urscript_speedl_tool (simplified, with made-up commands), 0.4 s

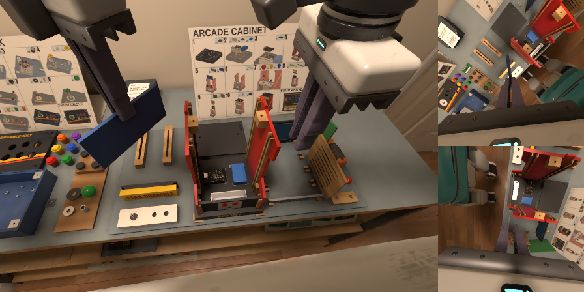R 131 247 197, 5 100 1, -11 0 99, 13. L -148 210 223, 0 100 0, 84 0 -55, 5. Base. Head -8 54. Camera 547, 0 81 59, 100 0 0

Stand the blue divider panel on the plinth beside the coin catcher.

right: speedl(in_tool([-0.179, 0.025, 0.133, -0.02, 0.14, 0.00]), a=5)
right: rq_move(191)
left: speedl(in_tool([0.106, 0.171, -0.068, 0.01, 0.00, 1.04]), a=5)
left: rq_move(254)
set_base([0.000, 0.000, 0.000])
set_head([0.00, 0.00])
